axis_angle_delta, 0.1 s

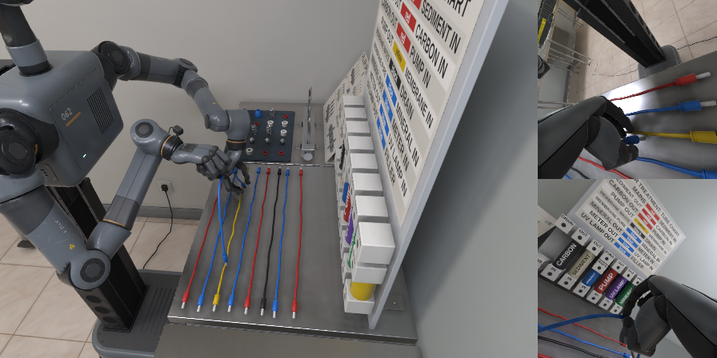R 461 -34 220, 56 -14 -82, 79 -21 58, 0, tips 17 36 108, 24 51 109, 6 45 63, -14 43 56. L 463 138 33, 47 -5 -88, 72 60 36, 21, tips 16 -28 123, 25 -66 125, 6 -66 125, -14 -66 121. Base. Camera 667 -664 791, -10 74 -67, 99 11 -3

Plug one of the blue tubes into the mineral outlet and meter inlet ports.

right position: 0.0 0.0 0.0; gripper: 0.0; thumb: 0.2 1.4 -0.7; index: -0.1 -1.2 -0.9; middle: 0.0 0.0 0.0; ring: 0.0 0.0 0.0
left position: 0.0 0.0 0.0; gripper: 1.7; thumb: 0.1 -0.2 0.1; index: 0.0 0.4 0.0; middle: 0.0 0.3 0.0; ring: 0.0 0.2 0.0
base: 0.0 0.0 0.0
